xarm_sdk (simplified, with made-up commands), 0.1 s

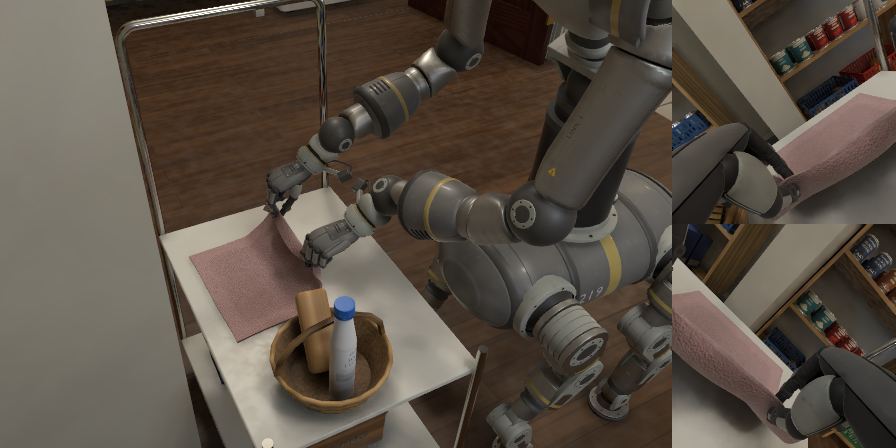R 521 -301 529, 24 -5 -97, 97 1 24, 0, tips 13 32 104, 14 47 105, 5 38 52, -9 36 47, -18 35 43. L 522 -132 529, 24 -17 -96, -97 -1 -24, 0, tips 13 -31 103, 14 -48 104, 6 -38 53, -9 -36 47, -18 -35 43. Camera 902 669 1366, -36 -68 -64, -89 46 2
right.set_servo_cartesian([521.1, -301.0, 528.6, 166.0, 2.9, 89.9])
right.set_gripper_position(0)
right.move_thumb(13.5, 31.5, 103.9)
right.move_index(14.2, 47.0, 105.2)
right.move_middle(5.4, 37.8, 52.4)
right.move_ring(-8.6, 36.3, 46.8)
right.move_little(-18.2, 34.8, 42.6)
left.set_servo_cartesian([522.3, -132.1, 528.8, -166.0, -9.8, -91.7])
left.set_gripper_position(0)
left.move_thumb(12.9, -31.4, 103.1)
left.move_index(13.6, -47.7, 104.2)
left.move_middle(5.6, -38.2, 52.5)
left.move_ring(-8.5, -36.3, 46.9)
left.move_little(-18.2, -34.8, 42.6)

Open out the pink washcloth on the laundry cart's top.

right.set_servo_cartesian([502.0, -301.0, 508.7, 164.9, 3.0, 89.8])
right.set_gripper_position(4)
right.move_thumb(13.6, 42.0, 100.3)
right.move_index(15.6, 36.7, 101.1)
right.move_ring(-9.0, 35.7, 47.2)
right.move_little(-17.9, 34.8, 42.6)
left.set_servo_cartesian([503.5, -132.2, 509.6, -164.9, -9.8, -91.9])
left.set_gripper_position(6)
left.move_thumb(13.9, -38.8, 100.7)
left.move_index(14.9, -39.5, 101.2)
left.move_middle(5.6, -37.5, 53.3)
left.move_ring(-8.7, -36.5, 46.9)
left.move_little(-17.8, -34.8, 42.5)
